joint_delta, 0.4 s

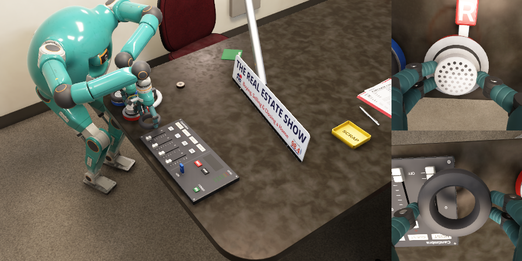R joints 108 66 -56 87 -90 102 73, 589 -240 80, 1 1 -100, -88 47 0, 85, tips 0 -55 145, 12 47 146, -12 47 146. L joints 140 16 -90 75 -71 79 58, 444 -167 40, 0 0 -100, 88 -47 0, 45, tips 0 31 145, 12 -31 147, -12 -31 146. Torso joints 307. Base. Camera 1463 -1313 1215, -39 64 -66, 87 48 -5

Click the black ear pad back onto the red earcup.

R500500500500500500500485t500550489i500461491m500461492 L492497495500493493500485t500481495i500516497m500515497 B500500500
